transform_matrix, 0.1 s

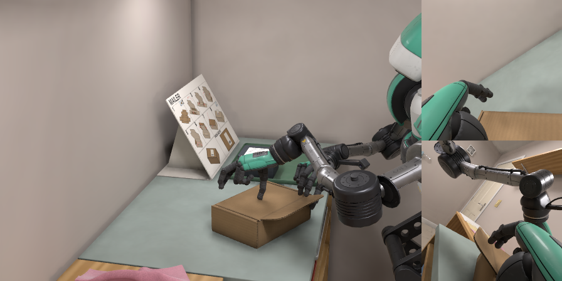R 391 29 79, 32 64 -70, 31 63 71, 70, tips 15 4 125, 24 89 126, 7 90 125, -10 40 66, -22 39 60. L 569 52 105, 29 -2 -96, -96 -1 -29, 93, tips 16 4 124, 24 -103 125, 7 -104 125, -10 -41 66, -22 -39 59. Base. Camera 456 1573 736, 12 -94 -31, -99 -13 -1
right matrix: -0.895 0.315 0.316 0.391 0.446 0.630 0.636 0.029 0.001 0.710 -0.704 0.079; gripper: 0.070; thumb: 0.015 0.004 0.125; index: 0.024 0.089 0.126; middle: 0.007 0.090 0.125; ring: -0.010 0.040 0.066; little: -0.022 0.039 0.060
left matrix: 0.004 -0.957 0.289 0.569 -1.000 -0.011 -0.021 0.052 0.023 -0.289 -0.957 0.105; gripper: 0.093; thumb: 0.016 0.004 0.124; index: 0.024 -0.103 0.125; middle: 0.007 -0.104 0.125; ring: -0.010 -0.041 0.066; little: -0.022 -0.039 0.059
base: 0.000 0.000 0.000

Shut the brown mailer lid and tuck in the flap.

right matrix: -0.925 0.270 0.267 0.399 0.379 0.659 0.650 0.016 0.000 0.702 -0.712 0.077; thumb: 0.013 0.004 0.124; middle: 0.006 0.089 0.125; little: -0.021 0.039 0.059
left matrix: 0.004 -0.956 0.293 0.575 -1.000 -0.010 -0.019 0.048 0.021 -0.293 -0.956 0.104; thumb: 0.015 0.005 0.123
